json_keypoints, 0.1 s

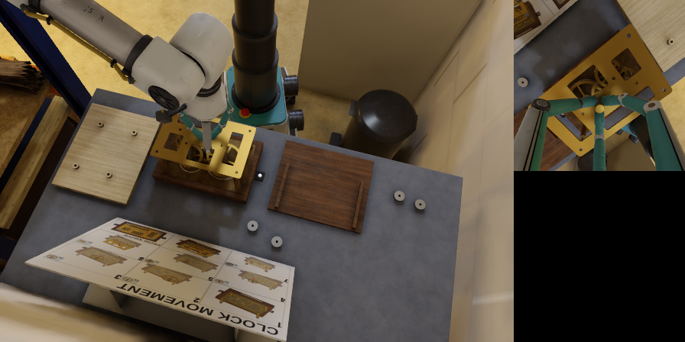R 501 -149 118, 0 -9 -100, -100 -2 1, 8, tips 0 -10 199, 8 5 199, -11 6 199. Base. Camera 893 -77 872, -38 3 -93, 9 100 0
{"arm": {"points": [501.6, -138.7, 237.9, 515.1, -149.0, 118.3, 486.9, -149.7, 118.5], "thumb": [0.0, -9.6, 198.5], "index": [7.9, 5.3, 199.4], "middle": [-10.7, 6.3, 199.1]}, "base": [0.0, 0.0, 0.000]}

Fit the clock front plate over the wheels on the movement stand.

{"arm": {"points": [501.6, -138.9, 235.7, 513.9, -150.4, 116.1, 487.0, -151.0, 116.5], "thumb": [0.0, 4.5, 193.5], "index": [-12.9, -5.2, 190.2], "middle": [9.4, -6.5, 190.1]}, "base": [0.1, -0.2, 0.000]}
